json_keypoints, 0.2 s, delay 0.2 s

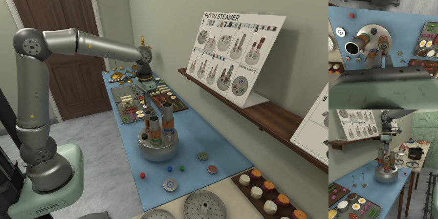R 500 66 1099, 0 0 -100, -17 99 0, 9. Base. Camera 320 -647 1510, 30 80 -52, 93 -37 -4
{"arm": {"points": [500.0, 66.1, 1219.2, 502.1, 51.5, 1099.3, 497.2, 79.7, 1099.2]}, "base": [0.0, 0.0, 0.000]}

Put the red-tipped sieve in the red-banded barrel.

{"arm": {"points": [499.5, 66.3, 1184.5, 500.9, 55.8, 1064.6, 497.4, 75.9, 1064.5]}, "base": [0.0, -0.2, 0.000]}
